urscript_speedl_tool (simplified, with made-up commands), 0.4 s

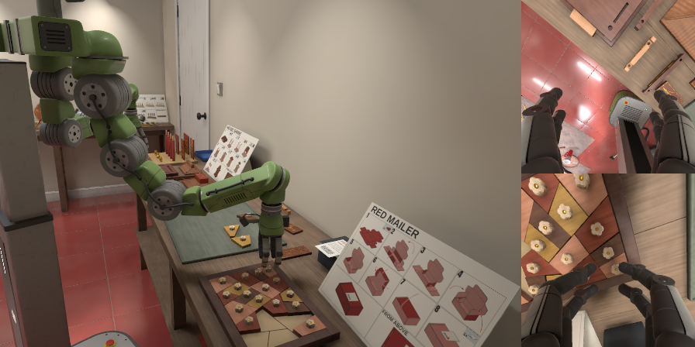R 50 564 940, 1 100 -1, -15 1 99, 31, tips 18 -23 146, 18 23 146, -18 23 147, -18 -24 147. L -602 430 1699, 0 100 0, 90 0 -43, 126, tips 18 74 147, 18 -74 147, -18 -74 147, -18 74 147. Base. Camera 640, 1 30 95, 100 -4 0

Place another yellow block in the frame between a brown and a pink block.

right: speedl(in_tool([0.064, 0.268, -0.002, 0.00, 0.00, -1.90]), a=5)
right: rq_move(193)
right: set_thumb([0.000, 0.000, 0.000])
right: set_index([0.000, 0.000, 0.000])
right: set_middle([0.000, 0.000, 0.000])
right: set_ring([0.000, 0.000, 0.000])
left: speedl(in_tool([0.000, -0.001, 0.000, 0.00, 0.00, 0.00]), a=5)
left: rq_move(0)
left: set_thumb([0.000, 0.000, 0.000])
left: set_index([0.000, 0.000, 0.000])
left: set_middle([0.000, 0.000, 0.000])
left: set_ring([0.000, 0.000, 0.000])
set_base([0.000, 0.000, 0.000])
